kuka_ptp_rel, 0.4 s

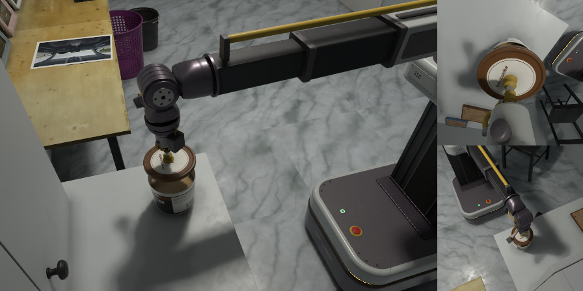R joints -5 90 191 170 0 -90 -122, 888 74 141, 0 0 -100, -80 -60 0, 0. Torso joints 577. Camera 935 620 709, -20 -69 -70, -96 29 0

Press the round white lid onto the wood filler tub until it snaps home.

PTP_REL {A1 -0.11, A2 -1.49, A3 -4.9, A4 -4.8, A5 -0.28, A6 3.81, A7 0.12}
